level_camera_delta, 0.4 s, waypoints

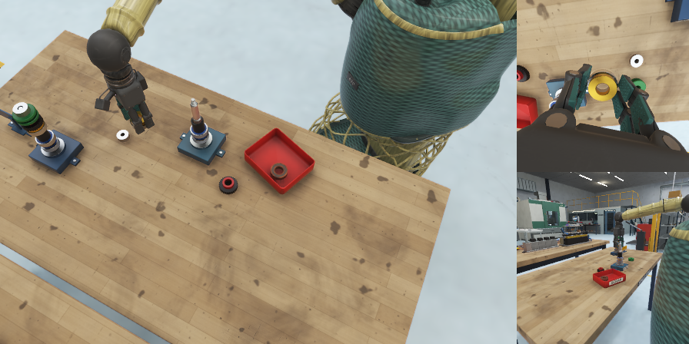R -307 813 615, 0 100 0, -64 0 77, 48. Camera 966, 1 87 49, 100 -1 0

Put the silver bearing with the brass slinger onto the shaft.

R569402506500500500490
